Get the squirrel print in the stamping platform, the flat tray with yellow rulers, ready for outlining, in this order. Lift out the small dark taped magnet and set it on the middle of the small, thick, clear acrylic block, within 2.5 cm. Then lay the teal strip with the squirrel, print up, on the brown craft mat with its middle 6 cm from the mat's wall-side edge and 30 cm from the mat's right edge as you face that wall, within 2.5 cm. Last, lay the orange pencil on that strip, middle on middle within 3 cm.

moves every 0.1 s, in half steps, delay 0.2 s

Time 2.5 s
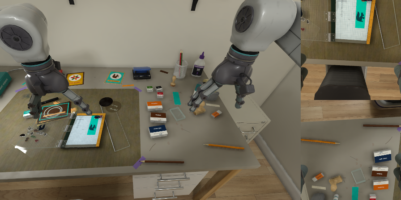C544 R554581325500600500400500493126t500425646i512574647m488574647e573545235 L438593322500600500600500507126t500575645i512426647m488426647e347549302

R498496498 L498498498
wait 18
R498498496
R500498496
R505500494502502502500
R507504491502502504500
R509508489502502504500
R511510489501502506500
R513514487501502508500e514526499
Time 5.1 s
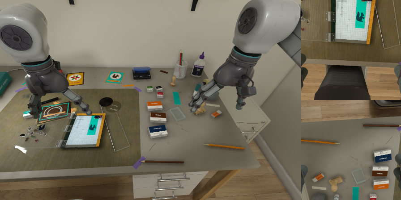C544 R555582324498600500400498494126t500425646i512574647m488574647e575548233 L438593322500600500600500507126t500575645i512426647m488426647e347549302

R515516487501502508500e518534500
R513520487501502508500e518538500
R509524489501502510500e518540500
R507530491501502512500e520546502
R503532492501500512500e520550506
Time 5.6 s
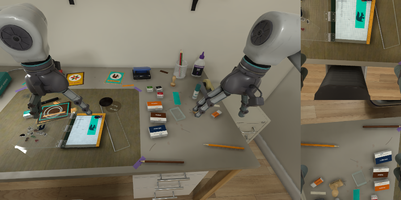C544 R559588321489599502401489496126t500425646i512574647m488574647e579557230 L438593322500600500600500507126t500575645i512426647m488426647e347549302

R498534496501498512500e519554512
R492534501499494512500e520560520
R483532504499492510500e520560526
R477532508501492510500e515556530
R471530511501490510500e513554533
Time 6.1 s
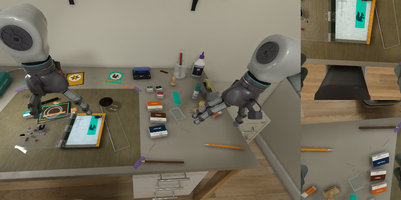C544 R558597321479598502403479493126t500425646i512574647m488574647e584571232 L438593322500600500600500507126t500575645i512426647m488426647e347549302

R464530515501488508500e512556541
R458524518501486506500e509552547 L498496498
R452520519502484504500e505540555
R450516521500482502500e503532557
R446510523502482500500e500526560
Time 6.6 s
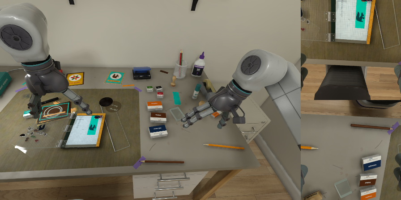C544 R550605326471596500406471483126t500425646i512574647m488574647e586583240 L438592322500600500600500507126t500575645i512426647m488426647e347549302

R446504521502482498500
R444500519502480496500
R448498517503482494500e492506562
R450494515503482490500e490502559
R452490513505484488500e488498557
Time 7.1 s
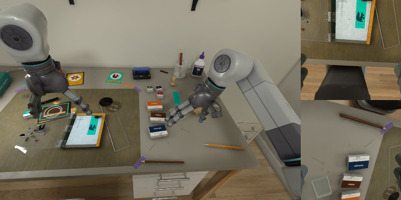C544 R536608332473596496410473466126t500425646i512574647m488574647e585587255 L438593323500600500600500507126t500575645i512426647m488426647e347549302

R454488514505484488500
R459488512503486488500e487494553
R465488509503486486500e488476543
R471484505505488486500e490456525 Le502504500
R474482503505490486500e488458523
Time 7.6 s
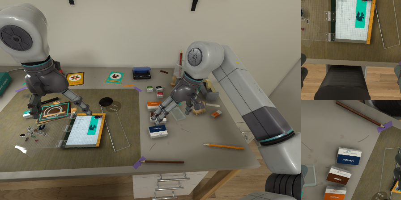C544 R524607336485599496414485452126t500425646i512574647m488574647e582585267 L438593323500600500600500507126t500575645i512426647m488426647e347549302

R478480504505492486500e488464523 Le501510506
R480480502505494488500e486470523
R486490501503496490500e488482519
R490490501503496492500e488482517
R492490501503496494500e491484513
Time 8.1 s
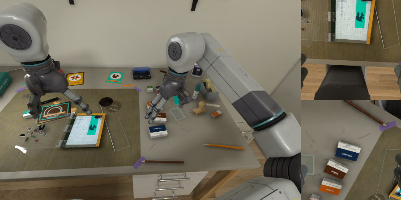C544 R519604337495600499416495446126t500425646i512574647m488574647e579577271 L438593322500600500600500507126t500575645i512426647m488426647e347549302

R494492499502498496500e493488509
R496494498500498496500
hold
R498496498500500500500
hold
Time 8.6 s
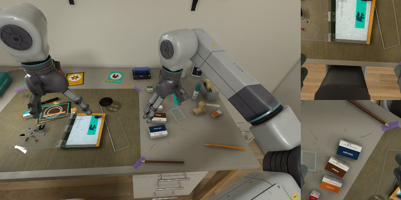C544 R518602338500600500417500444126t500425646i512574647m488574647e579575273 L438592322500600500600500507126t500575645i512426647m488426647e347549302

hold
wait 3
R496494496
hold
hold
hold
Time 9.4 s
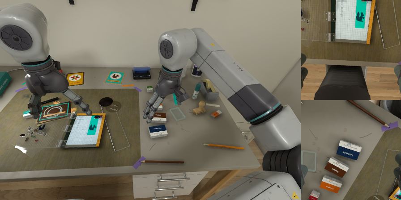C544 R518602338500600500417500444126t500425646i512574647m488574647e579575272 L438593322500600500600500507126t500575645i512426647m488426647e347549302

R492498499500492500500t500504500i500496500m500496500 L496500500t500496500i500504500m500504500
R486500503500484500500t500509500i500491500m500491500 L494504499t500490500i500510500m500510500
R477504506500476500500t500512500i500489500m500489500 L490510501500500502500t500488500i500512500m500512500
R471508507500472500500t500510500i500489500m500489500 L488514503t500490500i500511500m500511500
R463512510498470498500t500508500i500489500m500489500 L485518505500500504500t500492500i500511500m500511500
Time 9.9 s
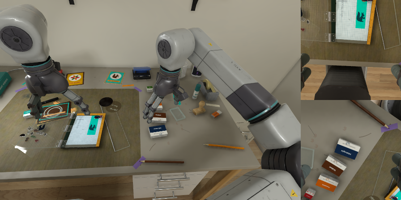C544 R516603338500600500423499436114t500434646i512565647m488565647e578574274 L437594323499600500600501507113t500566646i512435647m488435647e347550302

R454514514498468498500t500506500i500489500m500489500 L482522504t500494500i500511500m500511500
R446516517500468500500t500505500i500489500m500489500 L479526506500502502500t500494500i500511500m500511500
R444518517500468500500t500506499i500489499m500489499 L477530508502502502500t500494499i500511499m500511499
R442520516500468500500t500507499i500489495m500489495e467486545 L475534510502500504500t500493500i500511495m500511495
R444520517500470500500t500508499i500488490m500488490e468486543 L473536509t500492500i500512490m500512490
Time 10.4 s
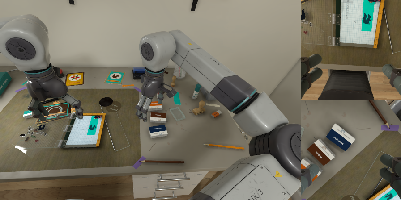C544 R502608343501600498448499415084t500446646i512547646m488547646e572572284 L432602325496600500600504506083t500554646i512454646m488454646e344553303

R442518518500468500500t500508499i500487485m500487485e463488547 L473536509500500502500t500492499i500513485m500513485
R442520518498468500500t500509496i500489488m500489488 L473538507500500502500t500491495
R442520518500468500500t500509492i500490493m500490493 L473538509500500504500t500491492i500503494m500503494
R442520516500470500500t500510489i500490498m500490498 L475540510t500491489i500501498m500501498
R442518516500470500500t500512488i500495500m500495500 L477540508500502502500t500490490i500499500m500499500
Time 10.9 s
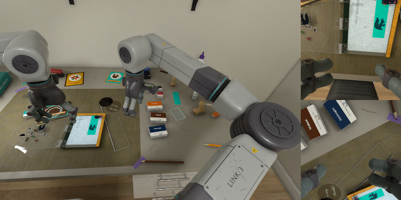C544 R489614348502600497471498404054t500458641i512529631m488529631e563569295 L426612328494600500600506506056t500542641i512469631m488469631e339557303

R442520516500468498500t500510492i500495500m500495500 L479540508500502502500t500491499i500504499m500504499e490514501
R442520518500468498500t500508496i500497500m500497500 L479540508500500504500t500503503i500501500m500501500e496514504
R444520517500468500500t500506499 L481542508t500501498e495520506
R444522517500468500500t500505500 L485544507502500502500t500498496i500502499m500502499
R444524517500468500500t500504500 L487544505502500502500t500491495i500506498m500506498
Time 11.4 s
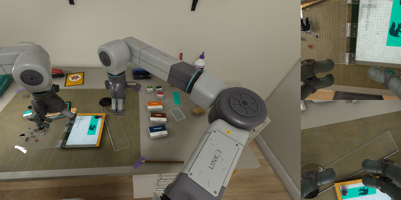C544 R474620353504600498500498400032t500473630i512522631m488522631e552569306 L420623331491600499599509506047t500535636i512470631m488470631e336562303

R446528517500468498500t500505499i500498499m500498499 L492542503500500502500t500499497i500499500m500499500
R448532517500468498500t500500499i500499500m500499500e449506533 L496540502500500502500t500501498
R448534515500468500500t500502499i500498499m500498499 L500534500500502504500
R454536514502470500500t500500501i500501500m500501500 L502528498
R461538510502468500500t500501501 L502522500502500502500
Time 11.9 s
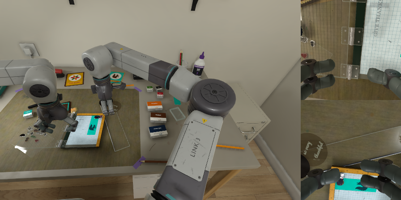C544 R459629359505600498532497405026t500477629i512520630m488520630e540570314 L419636332488599499599512505044t500531630i512470630m488470630e336566305

R469536509500470498500 L502518498502500502500
R477532506500474498500 L502512498
R484528502500480500500 L502508498500500502500
R490520501
R494512499
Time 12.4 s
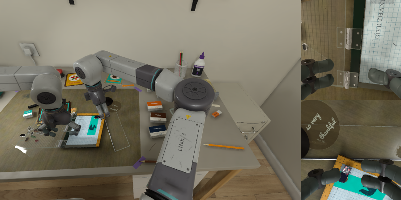C544 R452638361507600500552496415026t500478630i512521630m488521630e532574318 L419640332487599500599513505045t500532630i512470631m488470631e338568306

R498504500502500500500
hold
L500498498
hold
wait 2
L500496498
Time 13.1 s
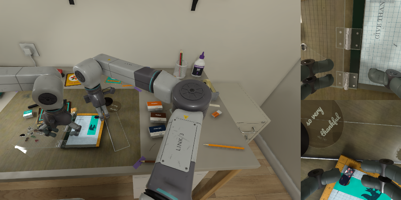C544 R452640361506600500553497415026t500478630i512521630m488521630e532575319 L419640332486599499599514505045t500532630i512470631m488470631e338568307

L498494496
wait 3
R500502496 L500504500
R498510496 L502514500
R498518496 L502522498
R498520498500498500500 L500522498
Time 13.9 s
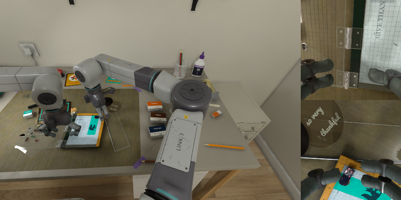C544 R452641361506600500553497415026t500478630i512521630m488521630e532575319 L419641332486599500599514505045t500532630i512470631m488470631e338569307

R500516498 L498516498
L500506498
L498504498
hold
hold
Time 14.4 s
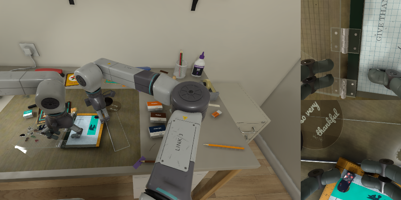C544 R451645361506600500554497416026t500478629i512521630m488521630e532577319 L420645332487599500599513505044t500531629i512470631m488470631e338570307

Rt500502500i500498500m500498500
R502496498t500504500i500496500m500496500
Ri500496500m500496500
Rt500503501i500496501m500496501 Lt500501502
Rt500503501i500496501m500496501 Lt500502502
Ri500495500m500495500
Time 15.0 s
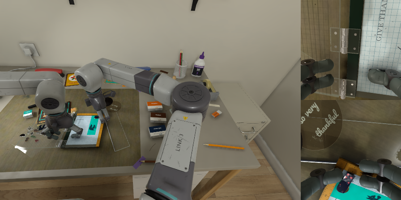C544 R452645361506600500554497416019t500482629i512518630m488518630e532577319 L420645332487599500599513505044t500531629i512470631m488470631e338571307

Rt500503500i500495500m500495500
Rt500503500i500495500m500495500 Lt500502502
Rt500504500i500495500m500495500
Rt500504500i500495500m500495500
Rt500504500i500495500m500495500
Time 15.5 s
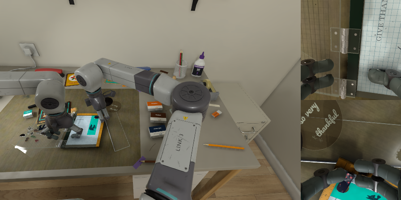C544 R452645361506600500553497416007t500486630i512510631m488510631e532577319 L420645332487599500599513505044t500531629i512470631m488470631e338570307

Rt500500499i500499500m500499500
Rt500502499i500498499m500498499
Rt500504498i500497498m500496498 Lt500502502
Rt500504498
Ri500497499 Lt500502503
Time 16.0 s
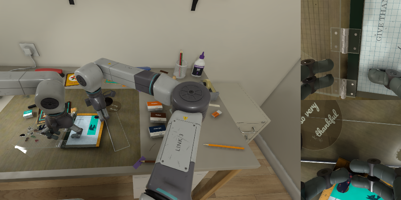C544 R452645361506600500553497416001t500489629i512506630m488507631e532577319 L420645332487599500599513505044t500531629i512470631m488470631e338570307

R500494498t500504498m500496498
R500492498
R500490498 Lt500503502
R500490498
R500488498
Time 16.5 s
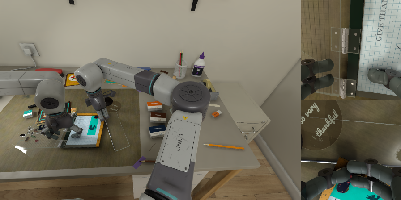C544 R452644361506600500554497416000t500491629i512503629m488507631e532577319 L420644332487599500599513505044t500531630i512470631m488470631e338570307

R500484498
R500480498
R500480500
R498484500
R498492498
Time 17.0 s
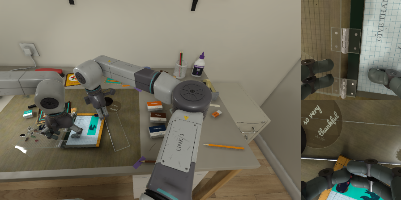C544 R452641361506600500554497416000t500491629i512503629m488507631e532575319 L420644332487599500599513505045t500532630i512470631m488470631e338570307

hold
hold
hold
hold
hold
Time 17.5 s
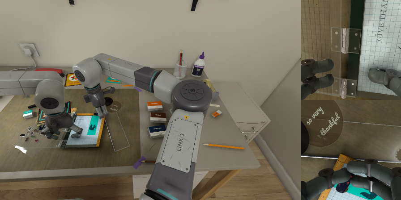C544 R452640361506600500553497416000t500491629i512503629m488507631e532575319 L420644332487599500599513505045t500532630i512470631m488470631e338570307

hold
hold
R504482498500508500500
R512466499500518500500
R538462500500526500500
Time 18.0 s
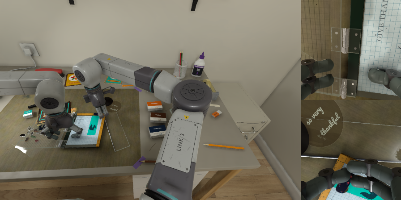C544 R452639361506600500553497415000t500491629i512503629m488507631e532575318 L420644332487599500599513505045t500532630i512470631m488470631e338570307

R566468502500532500500
R590478505500536500500t500502499
R600484504500536500500m500496499e564500464
R602492502498536500500e564504460 Lt500502501
R600496502498534500500e556504461
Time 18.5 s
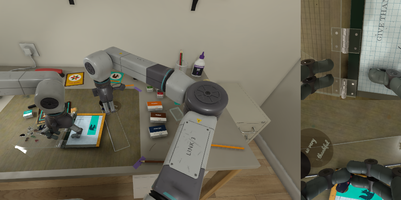C544 R467632362506600499528497404000t500491629i512503629m488507631e546573311 L420644332487599500599513505045t500532630i512470631m488470631e338570307

R602498504500536500500
R602498504500536500500
R600498504500536498500
R602498504500536498500
R598496504500534500500
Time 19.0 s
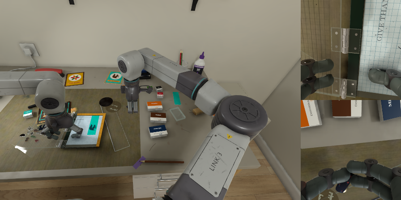C544 R494632363504600496496496400000t500490630i512503629m488506631e562575299 L420645332487599500599513505045t500532629i512470631m488470631e338570307

R602496504498536500500 Lt500502502
R600498504498534498500e528504465
R598498504500534498500
R598500504502536498500
R598508502500536498500
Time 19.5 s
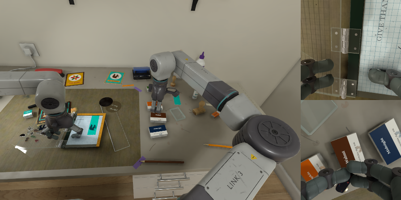C544 R521632364503600494464496407000t500490630i512503629m488506631e571578287 L420645332487599500599513505045t500532629i512470631m488470631e338570307

R590522503500528500500 Lt500502502
R578534502500520500500
R552542501500512498500
R526544499
R506532499
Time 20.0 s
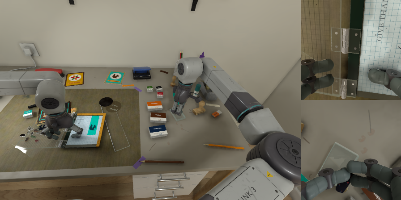C544 R545638365502600494442496419000t500490630i512503629m488506631e576582280 L420644332487599500599513505045t500532629i512470631m488470631e338570307

R500518498 Lt500501502
hold
R498500498
hold
hold
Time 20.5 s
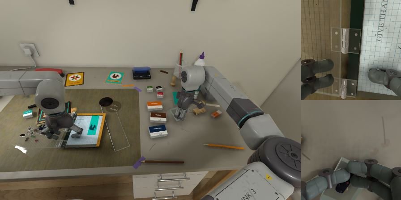C544 R547644365502600494441497419000t500490630i512503629m488506631e577583279 L420644332487599500599513505044t500531629i512470631m488470631e338570307

hold
Rt500499499i500504501m500501499
Rt500493500i500512502m500509500
Rt500489500i500516501m500511499
Rt500489501i500514501m500513501
